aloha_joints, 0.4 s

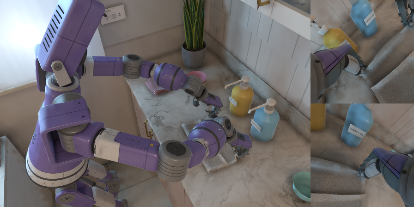R joints 98 44 -103 75 -127 52 -109, 621 -286 33, -3 1 -100, 94 -34 -4, 0, tips 15 37 126, 21 52 126, 4 52 125, -13 47 122. L joints 89 3 -85 52 51 -53 40, 632 -64 35, -4 1 -100, -95 32 4, 0, tips 14 -36 125, 21 -51 126, 3 -51 125, -12 -46 122. Torso joints 491. Camera 132 -775 983, 21 68 -70, 92 -38 -9
[1.554, 0.048, -1.477, 0.903, 0.889, -0.923, 0.692, 0.00, 0.014, -0.036, 0.125, 0.021, -0.051, 0.126, 0.003, -0.051, 0.125, -0.012, -0.046, 0.122, 1.716, 0.764, -1.799, 1.315, -2.221, 0.908, -1.908, 0.00, 0.015, 0.037, 0.126, 0.021, 0.052, 0.126, 0.004, 0.052, 0.125, -0.013, 0.047, 0.122, 0.491]

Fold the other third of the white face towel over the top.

[1.557, 0.123, -1.488, 1.082, 0.800, -0.957, 0.815, 0.00, 0.017, -0.057, 0.119, 0.020, -0.039, 0.121, 0.004, -0.046, 0.123, -0.012, -0.046, 0.122, 1.734, 0.826, -1.802, 1.457, -2.329, 0.952, -1.804, 0.00, 0.017, 0.057, 0.119, 0.021, 0.041, 0.122, 0.004, 0.048, 0.124, -0.013, 0.047, 0.122, 0.491]
